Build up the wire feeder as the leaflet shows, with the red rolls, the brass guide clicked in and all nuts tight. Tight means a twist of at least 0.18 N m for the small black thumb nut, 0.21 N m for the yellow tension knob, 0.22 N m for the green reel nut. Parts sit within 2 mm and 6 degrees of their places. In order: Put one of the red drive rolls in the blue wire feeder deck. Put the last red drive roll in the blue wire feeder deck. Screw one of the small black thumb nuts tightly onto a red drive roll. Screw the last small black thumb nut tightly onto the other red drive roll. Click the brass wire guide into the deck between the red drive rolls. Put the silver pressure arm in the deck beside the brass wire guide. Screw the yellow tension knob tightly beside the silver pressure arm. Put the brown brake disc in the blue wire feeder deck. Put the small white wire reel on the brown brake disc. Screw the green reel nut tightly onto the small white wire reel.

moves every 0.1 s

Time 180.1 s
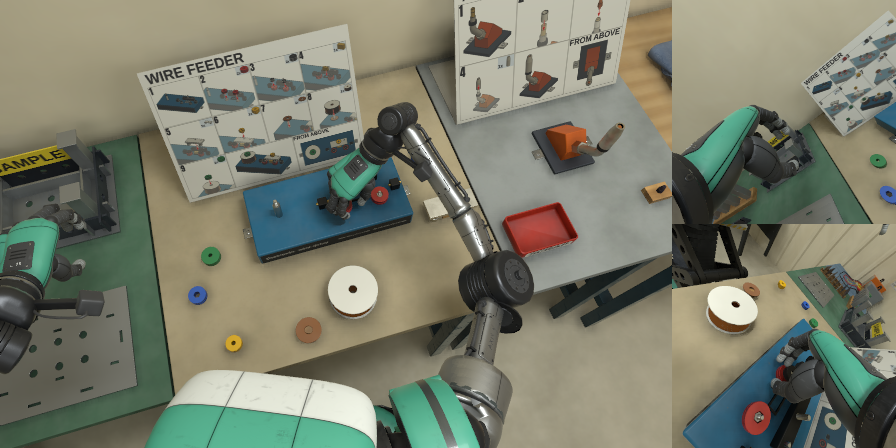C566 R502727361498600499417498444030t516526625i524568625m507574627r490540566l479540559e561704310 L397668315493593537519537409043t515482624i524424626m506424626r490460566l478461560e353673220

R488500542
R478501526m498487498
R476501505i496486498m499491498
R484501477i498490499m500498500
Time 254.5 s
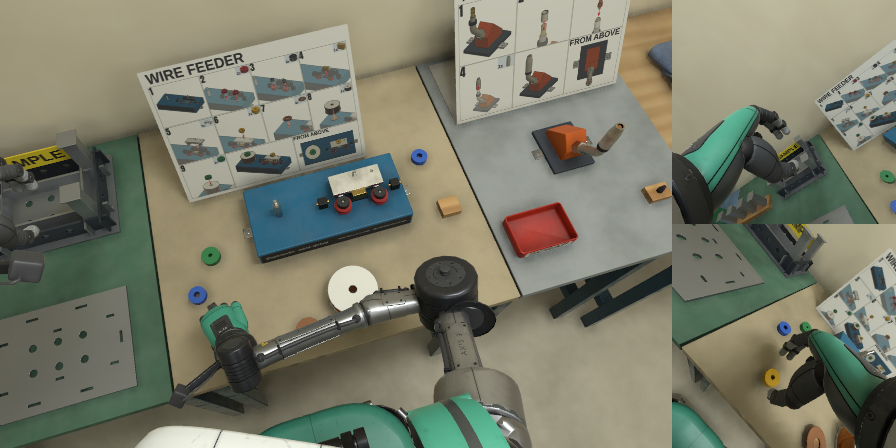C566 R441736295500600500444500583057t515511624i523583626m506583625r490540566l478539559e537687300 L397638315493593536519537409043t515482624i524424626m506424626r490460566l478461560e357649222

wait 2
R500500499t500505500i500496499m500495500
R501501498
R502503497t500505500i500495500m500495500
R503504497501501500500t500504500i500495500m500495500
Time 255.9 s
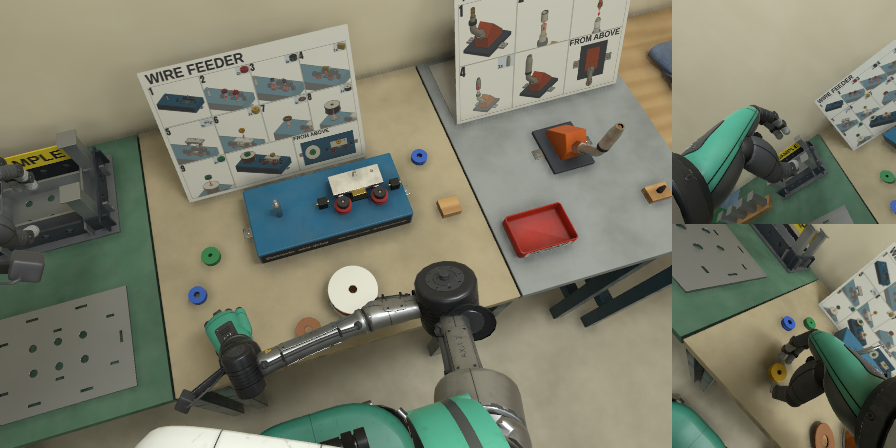C566 R442741293500600500444500583040t515519624i523574626m506574625r490540566l478539559e537690299 L397638315493593536519537409043t515482624i524424626m506424626r490460566l478461560e357649222

R500505500
R500505500
R500505500
R500505500
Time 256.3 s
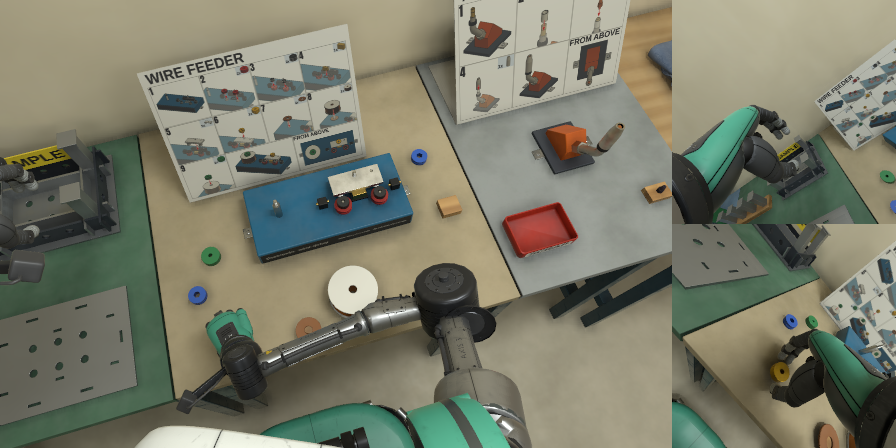C566 R442743293500600501444500583041t515519624i523574626m506575625r490540567l478539559e537691298 L397638315493593536519537409043t515482624i524424626m506424626r490460566l478461560e357649222

R500505500
R500506500
R500506500
R500505500
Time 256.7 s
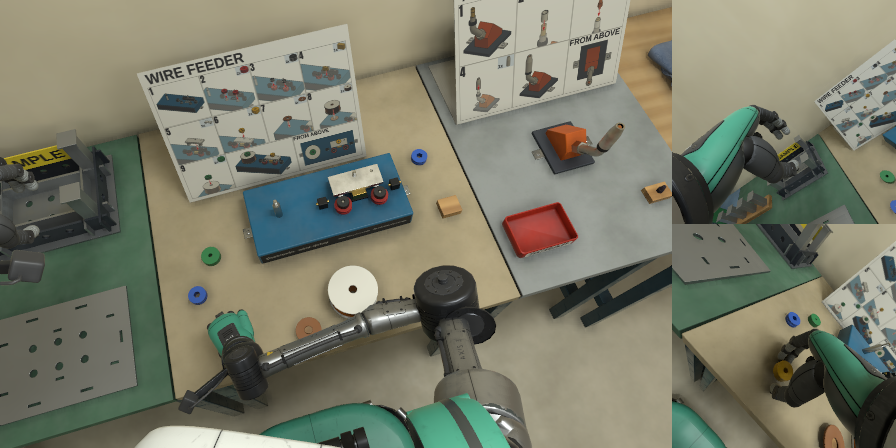C566 R442746294500600501444500583040t515519624i523574626m506575625r490540567l478539559e537691298 L397638315493593536519537409043t515482624i524424626m506424626r490460566l478461560e357649222

R500500500
Ri501501500
hold
hold
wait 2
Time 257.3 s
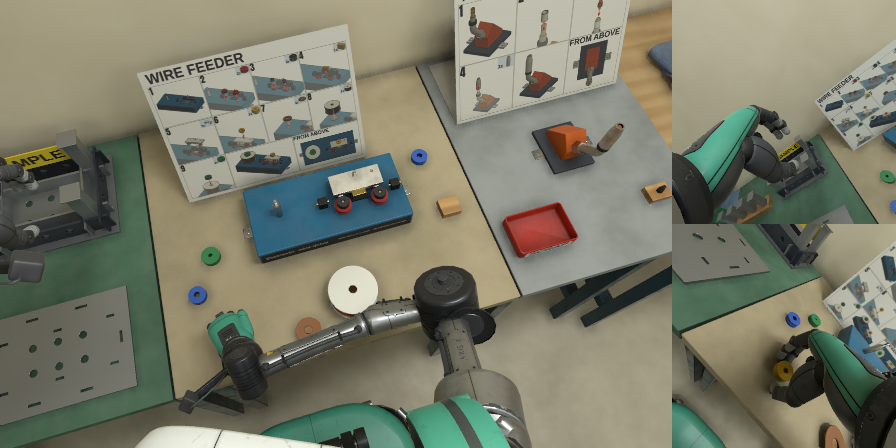C566 R442746294500600501445500583041t515519624i524574626m506575625r490540567l478539559e537692298 L397638315493593536519537409043t515482624i524424626m506424626r490460566l478461560e357649222

R501497500t500501501i500498500m500499501
R502494500499499500500t500504501i500494500m500496501
Rt500505500
Rt500506500i500494500m500494500
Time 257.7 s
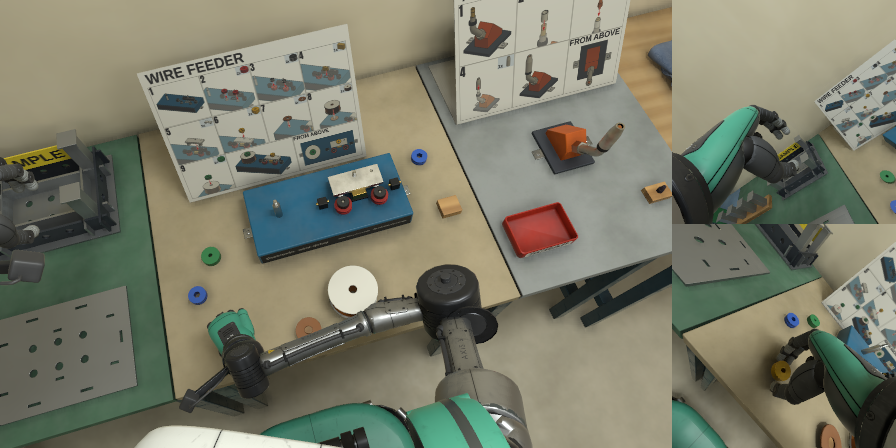C566 R442744293500600500444500583033t515523625i524569626m506571626r490540567l478539559e538691298 L397638315493593536519537409043t515482624i524424626m506424626r490460566l478461560e357649222

Rt500506500i500494500m500494500
Ri500494500m500494500
Rt500500499i500499500m500497500
Rt501509498i499496499m500496498r500500499
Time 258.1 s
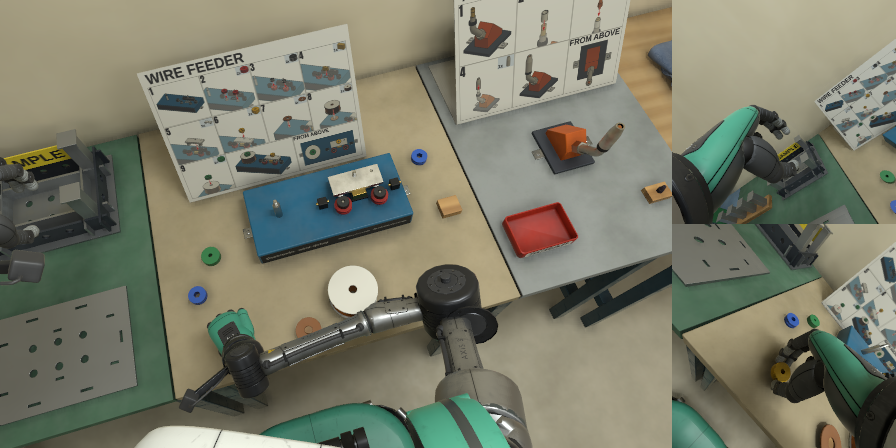C566 R442744294500600500444500583027t515524625i524566626m506567626r490540566l478539559e538691298 L397638315493593536519537409043t515482624i524424626m506424626r490460566l478461560e357649222

Rt502518495i498493497m500493496r500500497l501500497
R501498500t502524493i498489496m500490495
R503490504t502522493r500500497
R508481511m500490497r500500497l501500497
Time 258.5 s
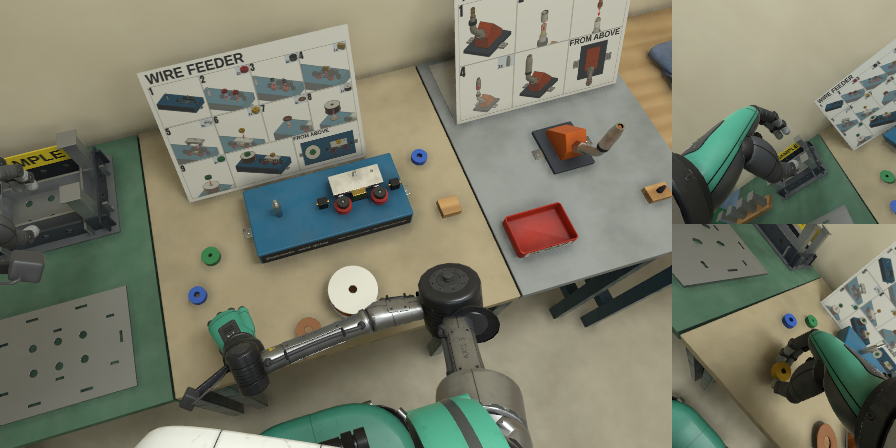C566 R443741295500600500444500583024t515527624i524565625m506566625r490540563l479539556e539690298 L397638315493593536519537409043t515482624i524424626m506424626r490460566l478461560e357649222

R518476526r500500497
R528476539r500500497
R535479548r500500497l500500498e541474504
R537483551
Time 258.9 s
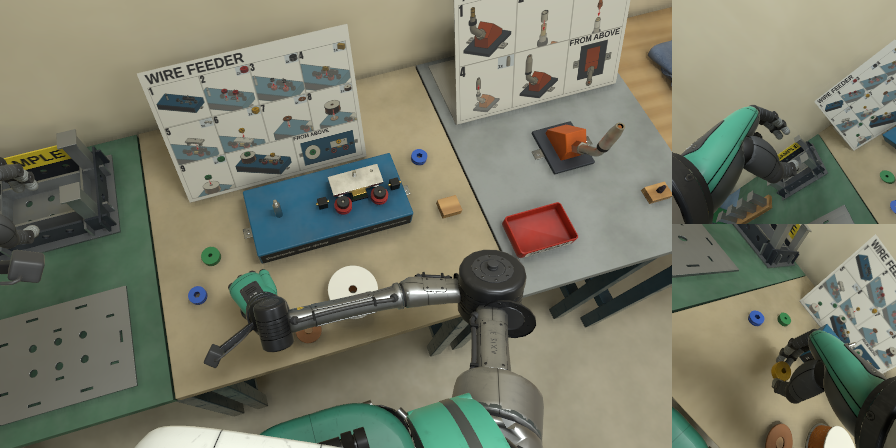C566 R455732311500600500444500583024t515527624i524565625m506567625r490540559l479539553e552682301 L397638315493593536519537409043t515482624i524424626m506424626r490460566l478461560e357649222

R538485552r500501497l500501498
R538486552500500499500
R537486552
R537486552
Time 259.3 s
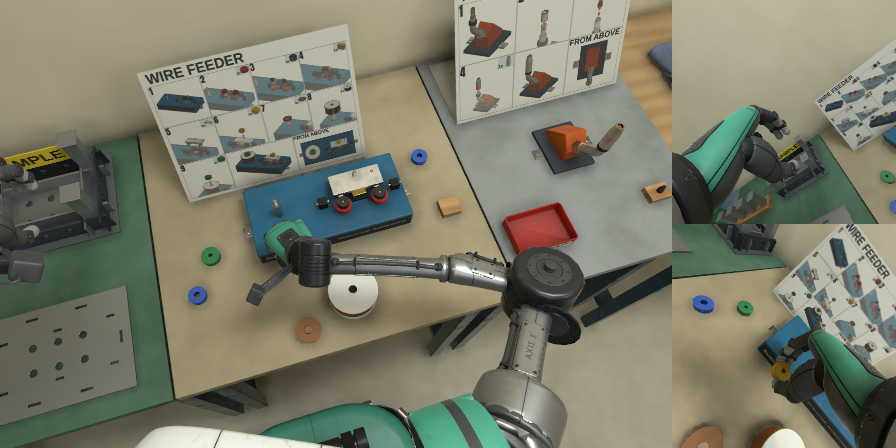C566 R469727331500600500444500583024t515527624i524565625m506567625r490541557l479540552e567674298 L397638315493593536519537409043t515482624i524424626m506424626r490460566l478461560e357649222

R538486552m500489496r499501499l500501499e522482493
R538486552e517483495
R537486552e512486496
R537487552r500502499l500501500
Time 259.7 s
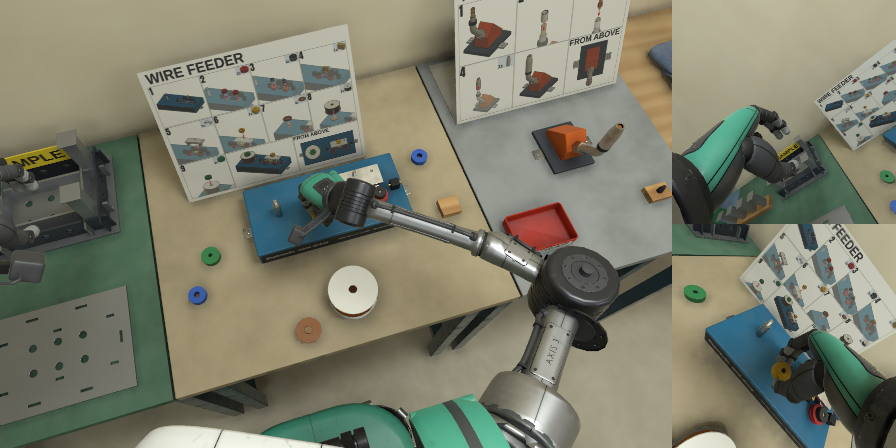C566 R487720356500600500444500583024t515527624i524565625m507567625r490541557l478541551e575667296 L397638315493593536519537409043t515482624i524424626m506424626r490460566l478461560e357649222

R537487552
R536489549
R530492542
R523497532500500500500
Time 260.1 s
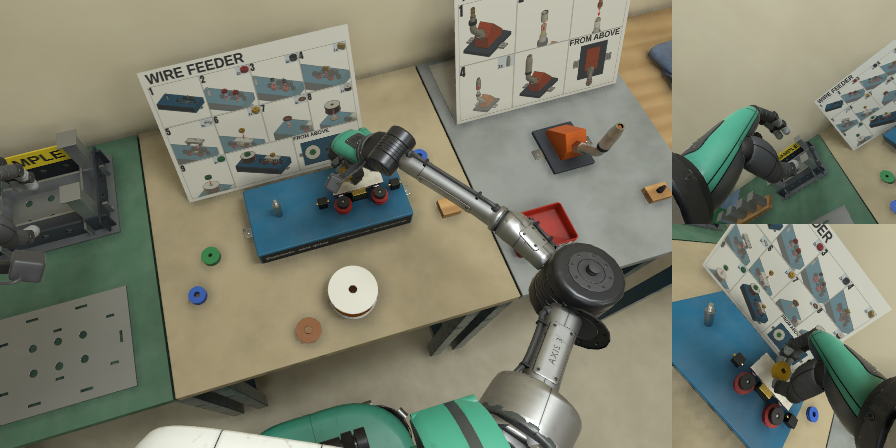C566 R501716375500600500444500583024t515527624i524565625m507567625r490543556l478542551e575665296 L397638315493593536519537409043t515482624i524424626m506424626r490460566l478461560e357649222

R514501518
R505502507
R501502501
R500501500
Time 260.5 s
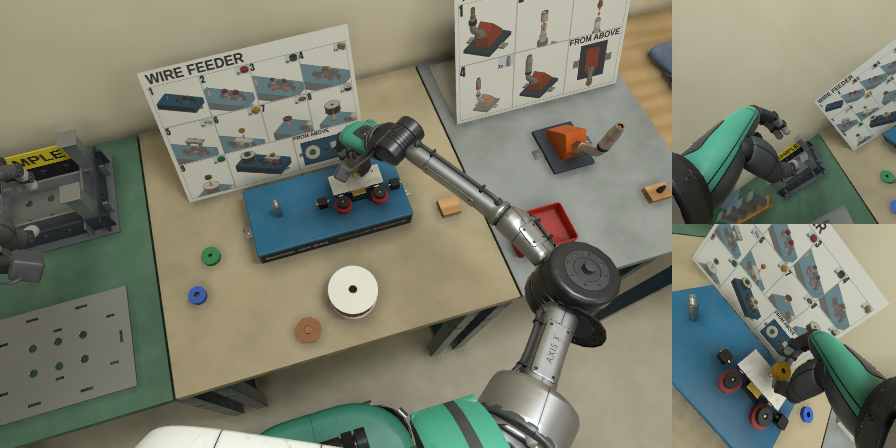C566 R503717378500600500444500583024t515527624i524565625m507567625r490543556l478542551e574665297 L397638315493593536519537409043t515482624i524424626m506424626r490460566l478461560e357649222

hold
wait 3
R499500499
R499501499
R499503499
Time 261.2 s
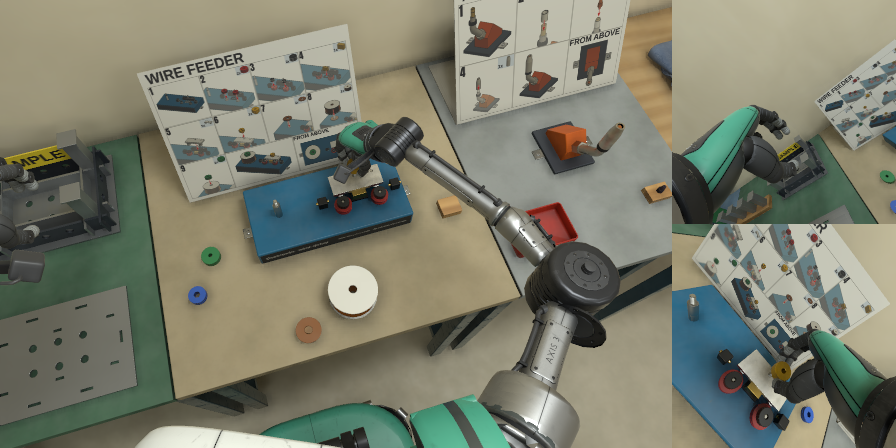C566 R503718378500600500444500583024t515527624i524565625m507567625r490543556l478542551e574665297 L397638315493593536519537409043t515482624i524424626m506424626r490460566l478461560e357649222

R499504500
R500505500
R500505500
R501505500
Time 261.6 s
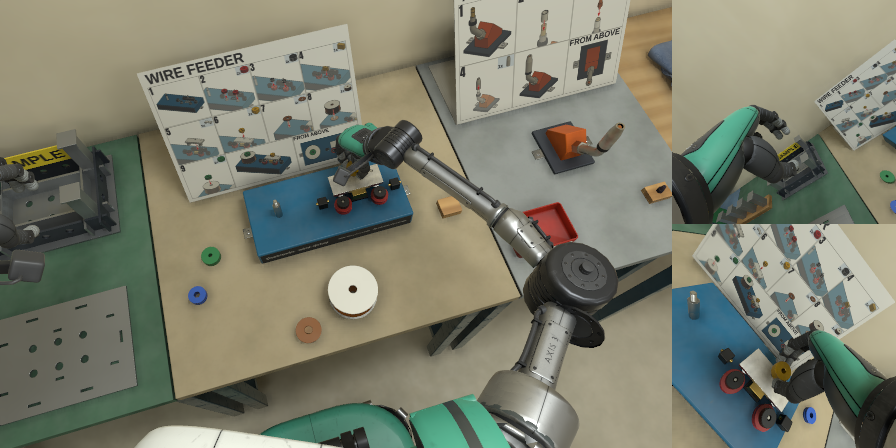C566 R503719378500600500444500583024t515527624i524565625m507567625r490543556l478542551e574666297 L397638315493593536519537409043t515482624i524424626m506424626r490460566l478461560e357649222

R500506500
R500506500
R500505499
R501505499
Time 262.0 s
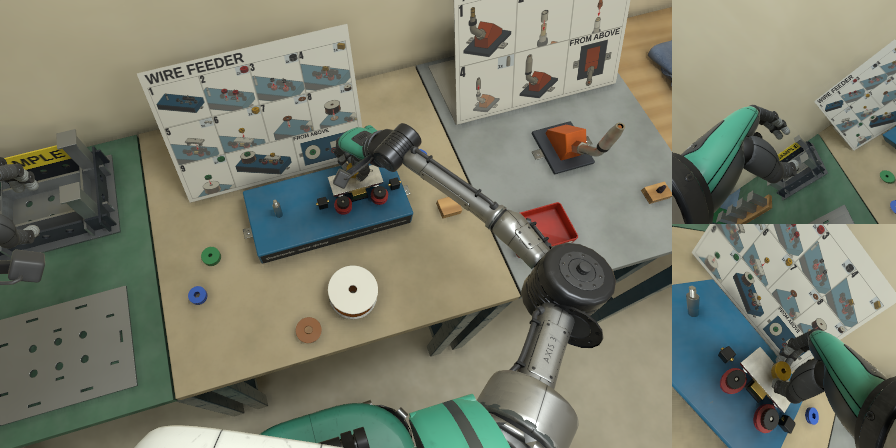C566 R503722378500600500444500583024t515527624i524565625m507567625r490543556l478542551e573667297 L397638315493593536519537409043t515482624i524424626m506424626r490460566l478461560e357649222

R500505499
R500505499
R500500500500500500500
hold
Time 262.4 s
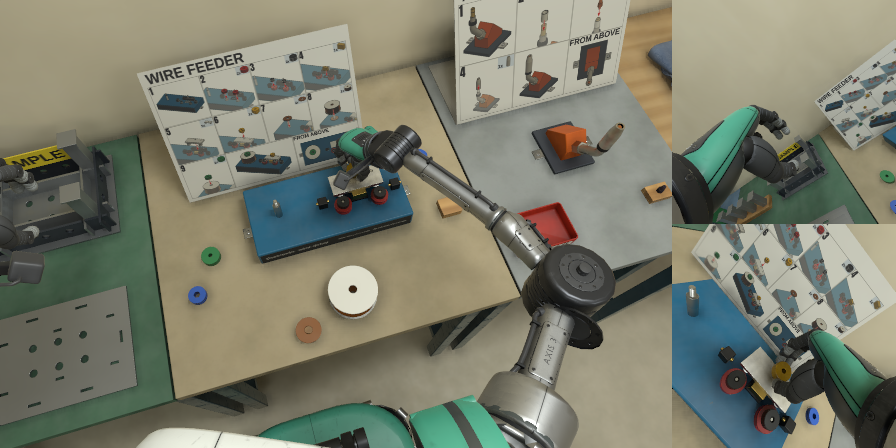C566 R503722378500600501444499583024t514527624i524565625m506567625r490543556l478542551e573667297 L397638315493593536519537409043t515482624i524424626m506424626r490460566l478461560e357649222

hold
hold
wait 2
R500500499499500500500t503520494m499490496
R500501499t501510498i499495499m500495498
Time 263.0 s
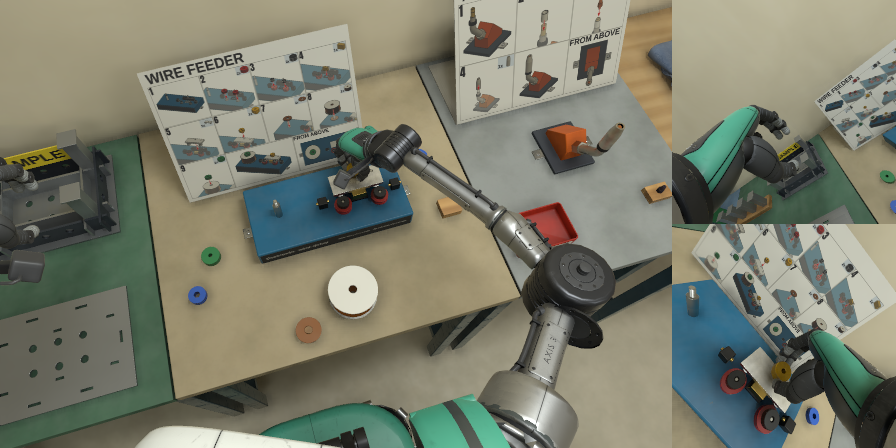C566 R503722378500600500444500583024t514527624i524565625m506566625r490543556l478542551e573667297 L397638315493593536519537409043t515482624i524424626m506424626r490460566l478461560e357649222

R500502497t500499500i500499500m501500500
R500502488t500499500i500501500m501501500
R502503481t500498500i500501500m500501500
R517503491t500497500i500501499m500498499
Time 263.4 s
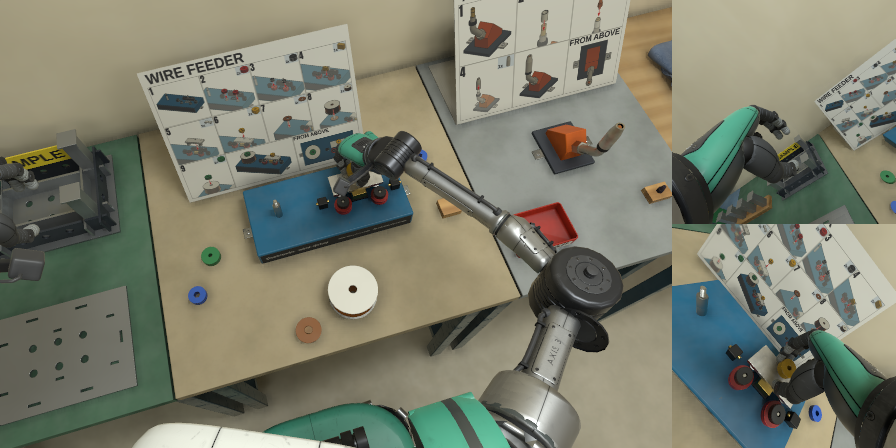C566 R503722375499600501444499583034t514525624i524569626m506579627r490543556l478542551e576667295 L397638315493593536519537409043t515482624i524424626m506424626r490460566l478461560e357649222

R532502506t500496500i500502499m500494498
R528503519i498498499m500489497
R510503525i496488498m499490497
R478500517i497486498m500498500
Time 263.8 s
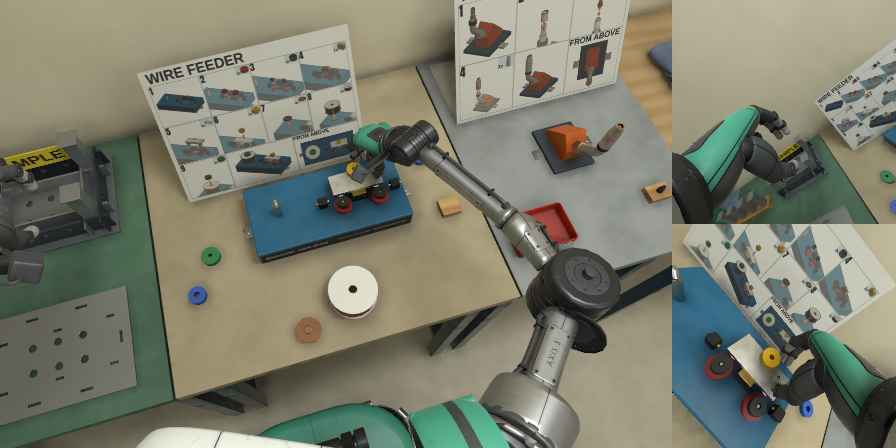C566 R509723382500600500444500583032t514522624i524570625m506569624r490543556l478542551e575667295 L398638315493593536518537409043t515482624i524424626m506424626r490460566l478461560e357649222

R458498505i499498500m500501501r500499502l500499501
R458498488t501500500i500502501m500502501r500500504l501498505e485499509
R471498476r500499504
R496498474t513513500
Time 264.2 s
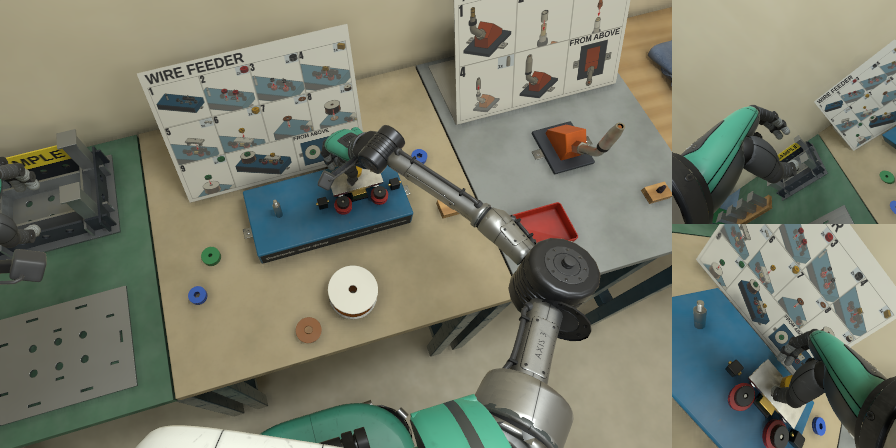C566 R496723378500600500444500583039t512516624i523570625m506571625r490542560l479540555e569668299 L397638315493593536518537409043t515482624i524424626m506424626r490460566l478461560e357648222

R525500481t505508500r500500502l500500502
R542500497t501502500i500501500r500500502
R543500512t499499500l500500502
R530502523499501499500m498489498r500500502
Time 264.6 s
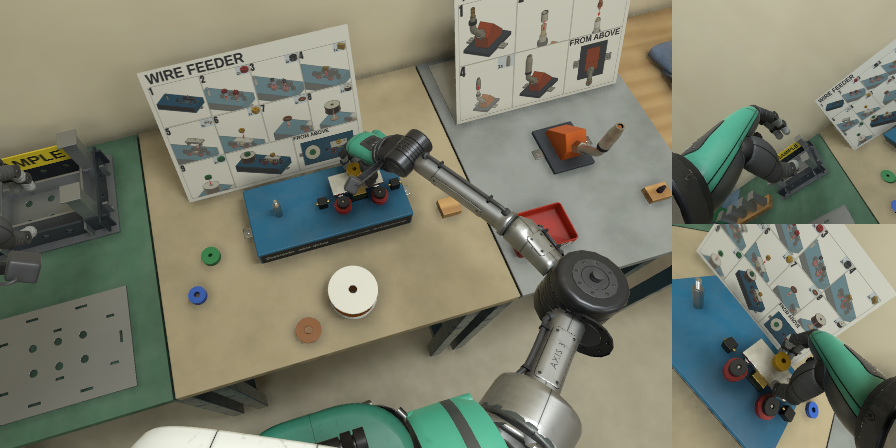C566 R506722376499600501443499582043t516523624i526582626m507580627r490542562l478540557e577667294 L396638315493593536519537409043t515482624i524424626m506424626r490460566l478461560e357649221

R509502526i497488499m499488497
R477500517i498489499m500498499r500499501l500500501
R457499504i500498500r500499501e473501516
R458499488m500502501r500499501e485500509
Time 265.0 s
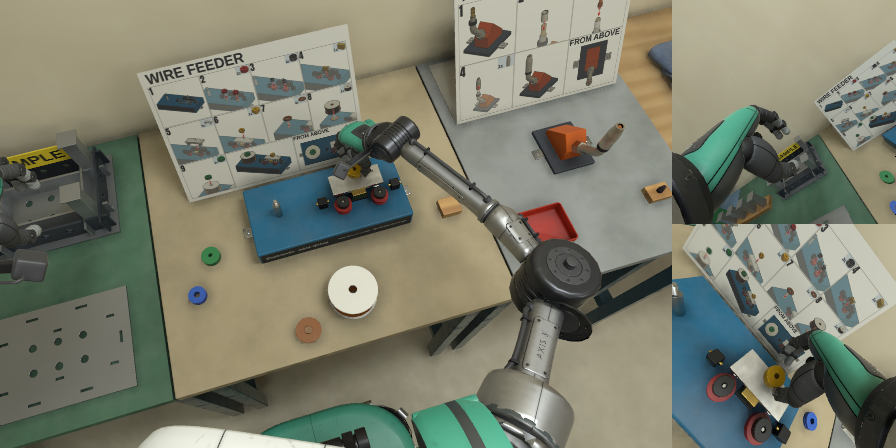C566 R503723383500600499444501583037t510518624i523569625m506570625r490541564l478540558e569668299 L398638315492593536518537409043t515482624i524424626m506424626r490460566l478461560e357649222

R471498476r500499501l501499501e501499500
R496499474t511514500i500501500r500499501
R525499481t504507500r500499501
R542500496t501502500r500500501
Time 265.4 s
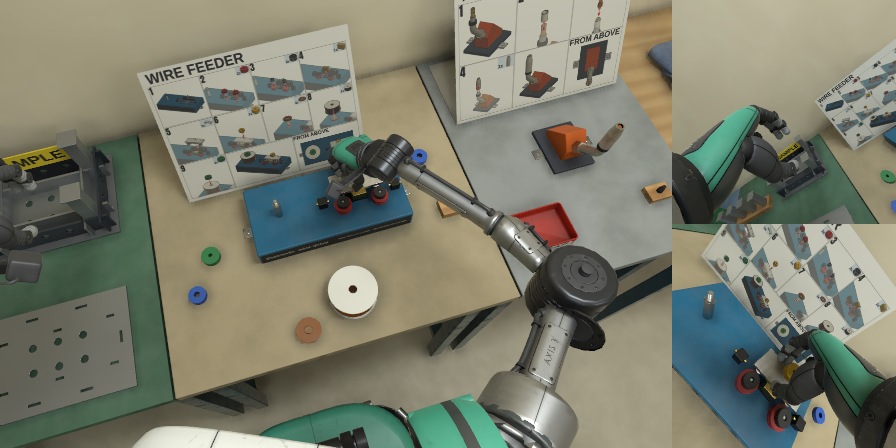C566 R501723373500600500443500582036t516523624i524571625m507577627r490540565l479539559e575667296 L397638315493593536519537409043t515482624i524424626m506424626r490460566l478461560e357649222

R543500512t499499500r500500501
R530502524m498488497
R509503526i497488499m499488497
R477500516i498489498m500498499
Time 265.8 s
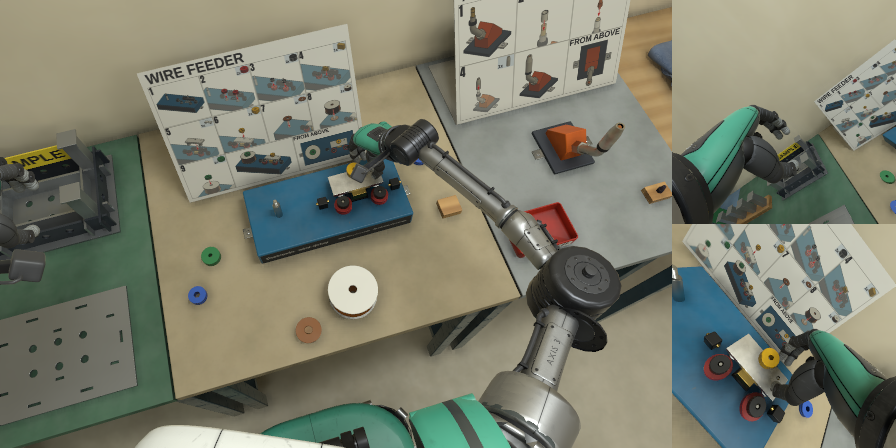C566 R510723381500600500444500583034t515522624i524572626m506570625r490540566l479539559e575667296 L397638315493593536519537409043t515482624i524424626m506424626r490460566l478461560e357649222

R457498504i500498500e473501516
R458499488i500501500e485499509
R471499476m500501501
R496499474t512513500
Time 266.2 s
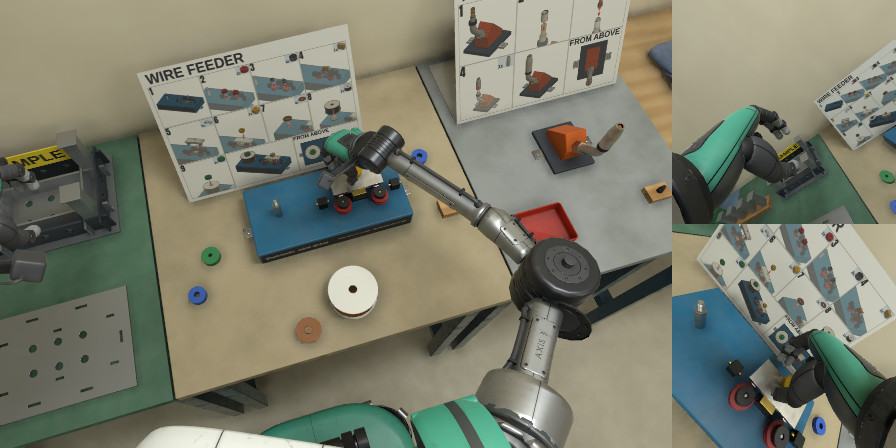C566 R496723378500600500444500583039t512517624i523571625m506571625r490540566l479539559e569667299 L397638315493593536518537409043t515482624i524424626m506424626r490460566l478461560e357649222

R526500482t504507500
R542500497t501502500
R543500512
R529502523t499499500m498488497
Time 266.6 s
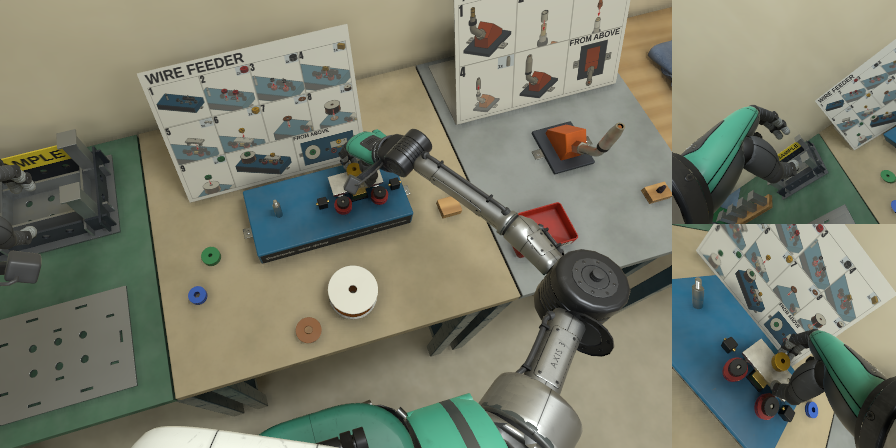C566 R509722378500600500443499582041t516523624i526583626m506575626r490540566l479539559e577666294 L396638315493593536519537409043t515482624i524424626m506424626r490460566l478461560e357649221

R508503525i497488499m499489497
R477500516i498489499m500498499
R458498505i500498500m500501500e473500516
R459499489m500502501
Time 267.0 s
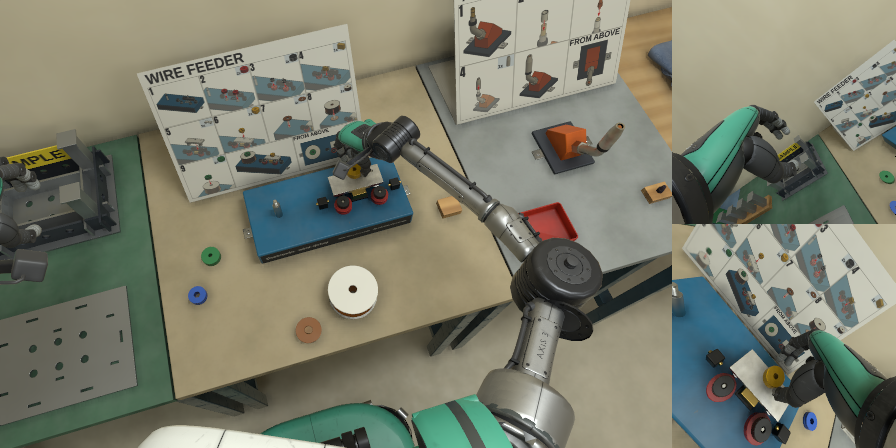C566 R503723383500600499444501583037t510518624i523569625m506570625r490540566l479539559e569667299 L398638315492593536518537409043t515482624i524424626m506424626r490460566l478461560e357649222

R471499476i501502500
R495499473t512514500
R525500481t505508500i500501500
R542500497t501502500
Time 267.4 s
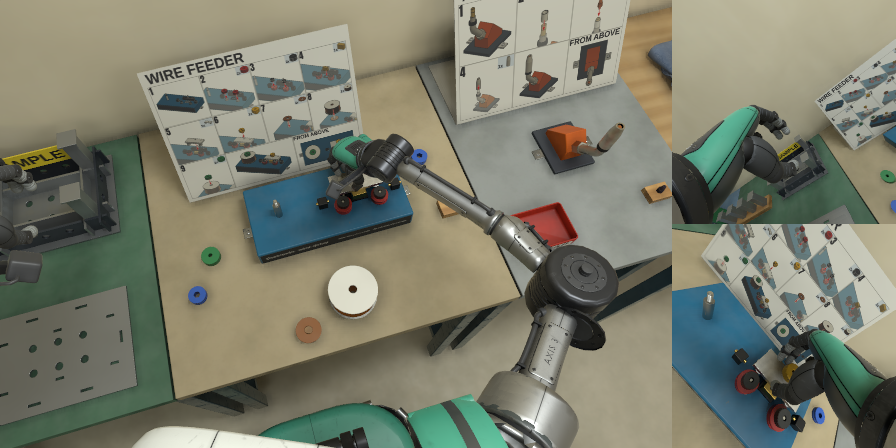C566 R501722374500600500443499582036t516524624i524571625m507577627r490540566l479539559e575667296 L397638315493593536519537409043t515482624i524424626m506424626r490460566l478461560e357649222

R543501512t499499500
R530502523m498489498
R509503525i497488499m499489497
R477500516i498489499m500498499e475501517
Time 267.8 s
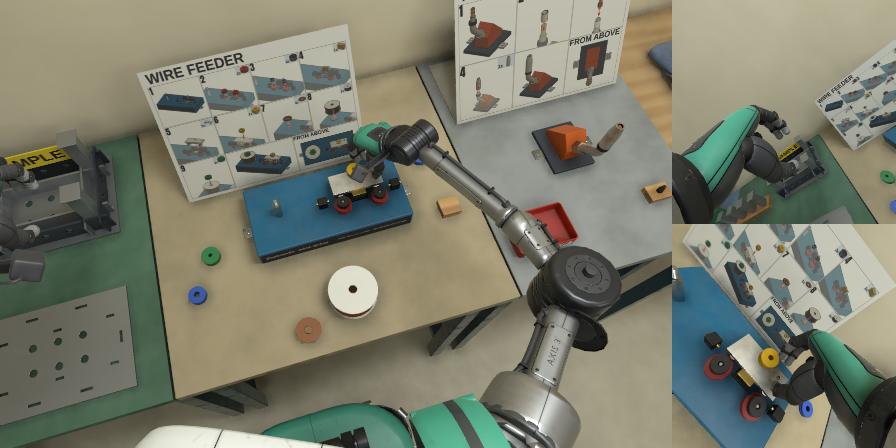C566 R509723382500600499444500583033t515523624i524571625m506570625r490540566l479539559e575667296 L398638315493593536518537409043t515482624i524424626m506424626r490460566l478461560e357649222

R457499504i500498500e473500517
R458499488
R471499476
R496499474t512514500i500501500
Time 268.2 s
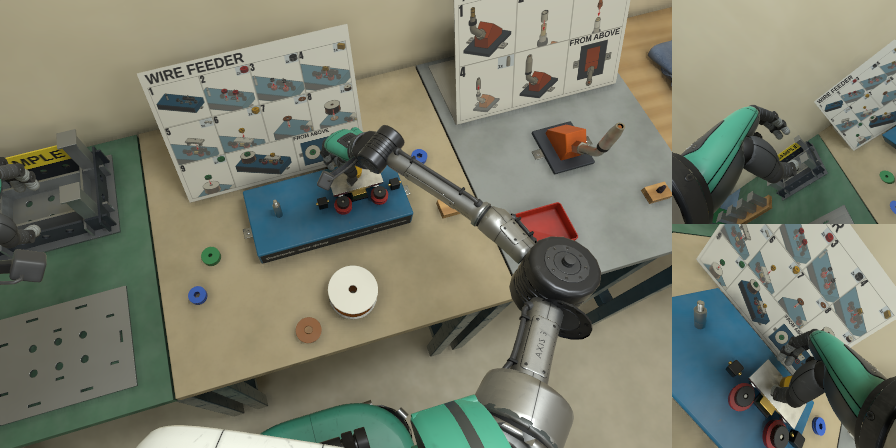C566 R495723377500600500443500582036t514520624i524570625m506571625r490540566l479539559e569667299 L397638315493593536519537409043t515482624i524424626m506424626r490460566l478461560e357649222

R526500481t504507500
R542500497t501502500
R543500512t499499500m500499500
R530503523m498489498
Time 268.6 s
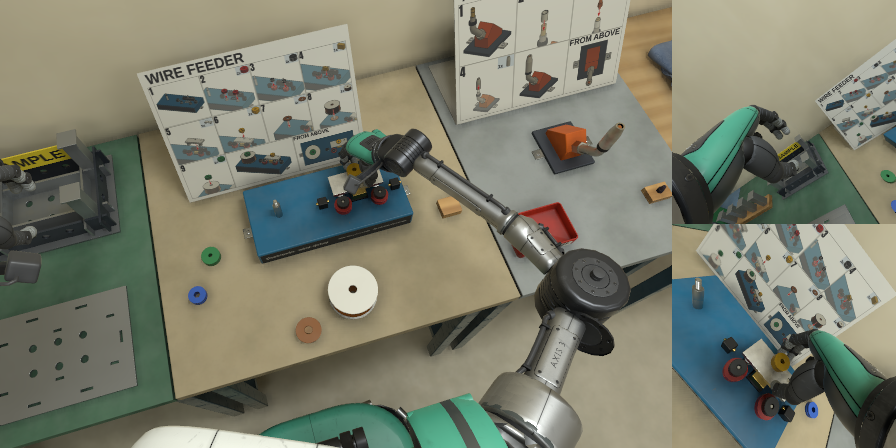C566 R509722378500600501443499582041t516523624i526583626m506575626r490540566l479539559e577666294 L396638315493593536519537409043t515482624i524424626m506424626r490460566l478461560e357649221

R509503525i497489499m499489498
R477500516i498489499m500498500
R458498504i500498500e473500516
R459499488m500502500e485498509
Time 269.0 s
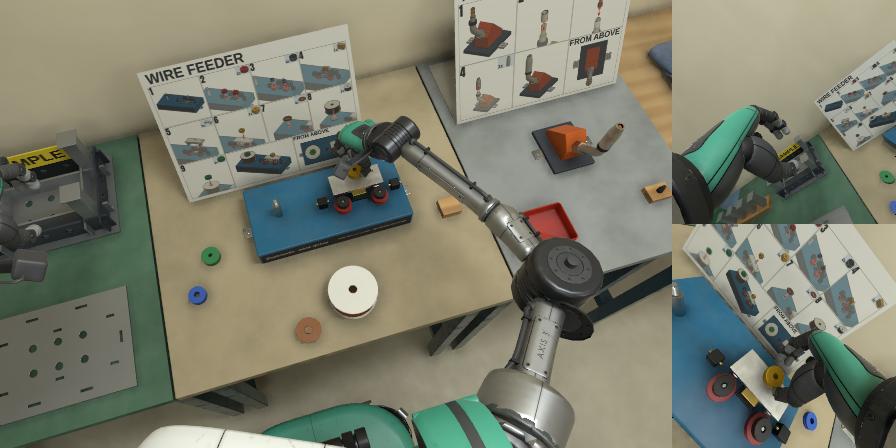C566 R501723382501600499444501583041t506514624i523570625m506570625r490540566l479539559e570667299 L398638315493593536518537409043t515482624i524424626m506424626r490460566l478461560e357649222

R471499476i500502500m500501500
R495500474t512513500i500501500
R525500481t504507500
R542500497t501502500
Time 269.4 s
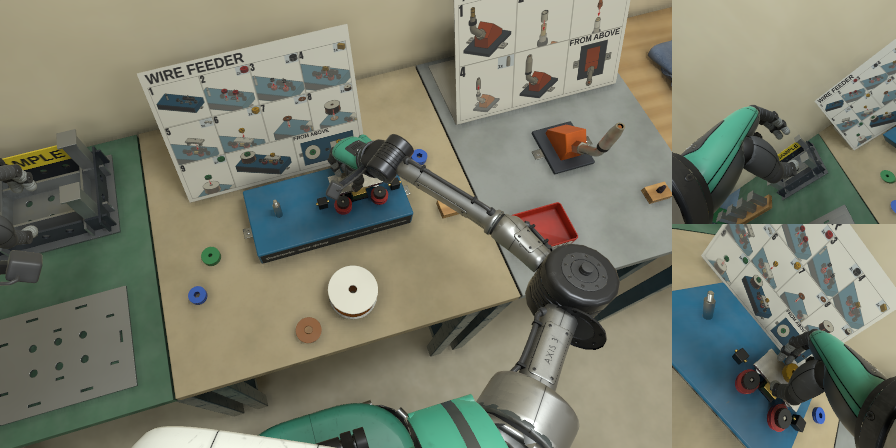C566 R501723373500600500443500582036t516523624i524571625m507577626r490540566l479539559e575666296 L397638315493593536519537409043t515482624i524424626m506424626r490460566l478461560e357649222

R543500512t499500500
R530502523t499499500m498489498
R509503525i497489499m499489498
R477500517i498489499m500498500
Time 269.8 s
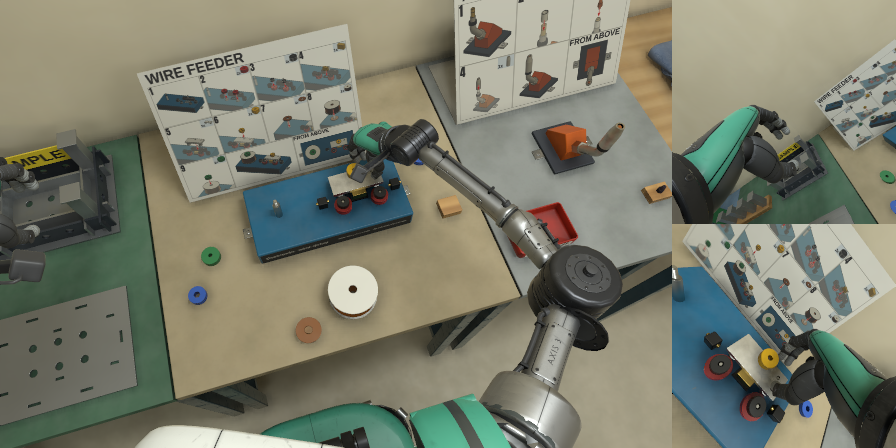C566 R509723382500600500444500583033t515523624i524572625m506570625r490540566l479539559e575666296 L398638315493593536518537409043t515482624i524424626m506424626r490460566l478461560e357649222

R457499504i500498500e473500516
R458499488m500502500
R471499476i500502500m500501500
R496499476t512513500i500501500
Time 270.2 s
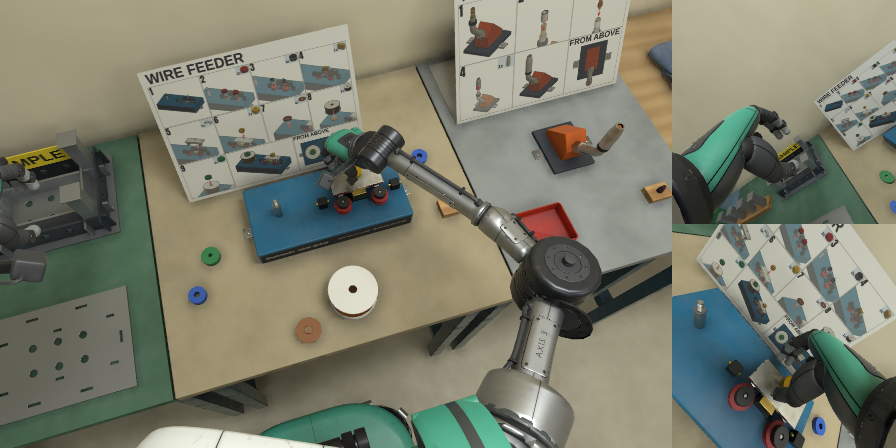C566 R496723377500600500443500582037t514519624i524571625m506571625r490540566l479539559e569666299 L397638315493593536519537409043t515482624i524424626m506424626r490460566l478461560e357648222

R524500484
R527500500t501502500
R516500513t499500500
R507501514
